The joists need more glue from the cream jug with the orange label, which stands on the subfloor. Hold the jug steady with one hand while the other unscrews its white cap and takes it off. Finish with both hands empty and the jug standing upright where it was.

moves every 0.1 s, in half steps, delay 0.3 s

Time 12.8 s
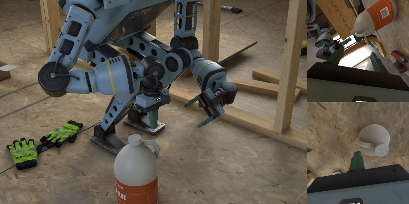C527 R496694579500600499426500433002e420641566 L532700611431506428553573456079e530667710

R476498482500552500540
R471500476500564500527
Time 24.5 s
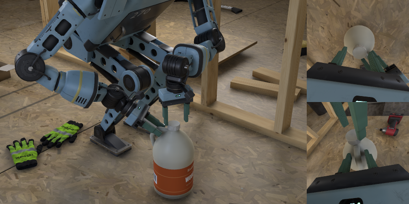C527 R504707595580556479475500403025e395638591 L515696592500600500404500471064e552647660

hold
hold
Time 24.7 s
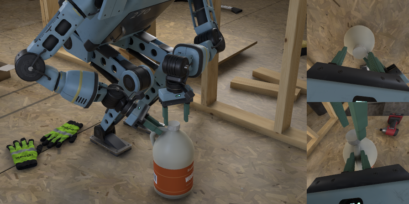C527 R504707595580556479475500403017e395638591 L515696592500600500404500471064e552647660

L496506502
L492510504
L489514504
L490518503
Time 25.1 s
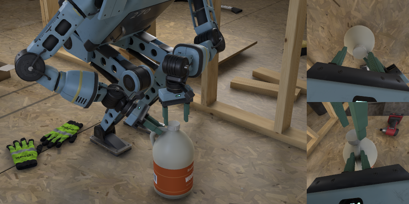C527 R504707595580556479475500403017e395638591 L515696592500600500404500471064e551647660

L493518502
L498514503502500501460
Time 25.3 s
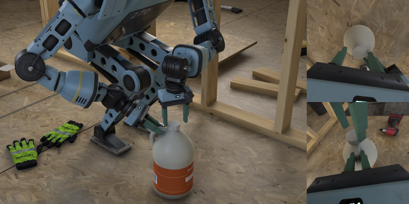C527 R504707595580556479475500403017e395638591 L514697592500600500404500471064e551647660

L499508502502500501460
L500502500500500500460
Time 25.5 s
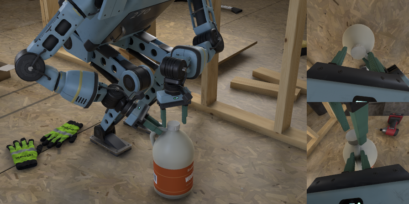C527 R504707595580556479475500403017e395638591 L513699592500600500404500471064e550648660

L500500500500500500460
L500500500500498500490
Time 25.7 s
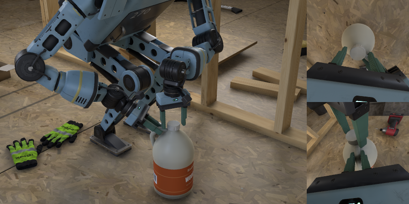C527 R504707595580556479475500403017e395638591 L513700593500600500404500471052e550648661

L500500500500492500490
L500500500500484500490
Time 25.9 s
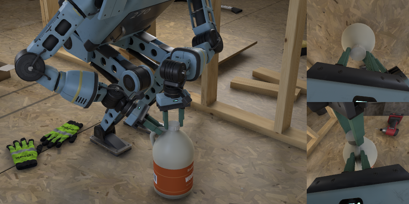C527 R504707595580556479475500403017e395638591 L513701593500600500404500471044e550648661

L500500500498472499500
L500500500498458499500
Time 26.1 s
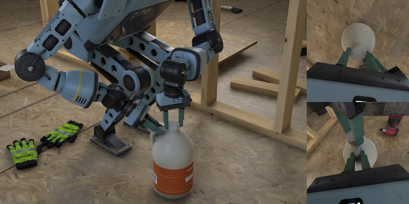C527 R504707595581556479475500403017e395638591 L513701593500600500405500470043e550648661

L500500497498444499500
L498500499498430499500
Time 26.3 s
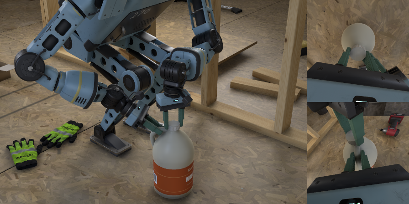C527 R504707595581555481477500403017e395638590 L513701593500600500406500466043e549648661

L498500499498416499500
L500500500498406499500e473512510
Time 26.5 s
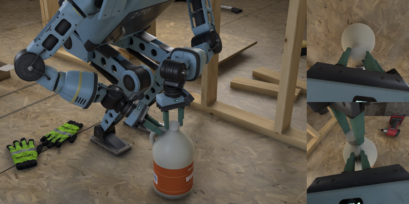C527 R504707595581555481478500403017e395638590 L513701593500600501412500453043e547649662

L500500500498402499500e484506505
L500500500500402497500e497500500
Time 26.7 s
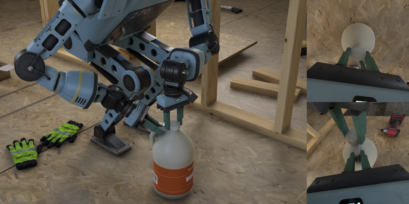C527 R504707595581555481477500403017e395638590 L513700593500600501427500431043e544651663

L500500500498402496500e501500498
L500500500498400496500e500500500
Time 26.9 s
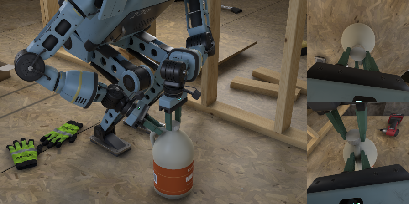C527 R504707595581555479475500403017e395638591 L513700593499600501456500410043e542651664

L502500501500400497500e500500500
L502500501501400496500e500500500
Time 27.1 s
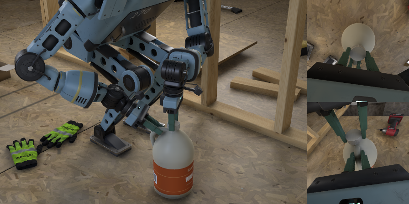C527 R504707595581555479475500403017e395638591 L513700593499600501491501400043e543651664

L502500501501400496500e502498497
L500500503501400496500e501498498
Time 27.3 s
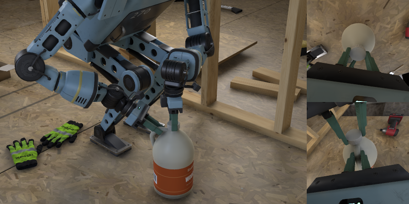C527 R504707595581555479475500403017e395638591 L513700592499600501528501404043e543651664

L500500503501402496500e500498497
L500500503502402494500e498498496
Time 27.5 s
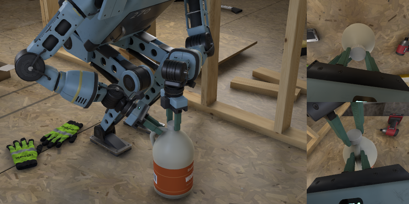C527 R504707595581555479475500403017e395638591 L513700592498600501561502421043e543651664

L500500503502400494500e491500498
L500500503504400495500e495498496
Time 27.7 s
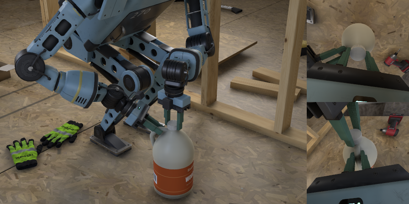C527 R504707595581555479475500403017e395638591 L513700592498600500586502448043e543651664

L500500503504400495500e499496494
L500500503504400495500e498496496
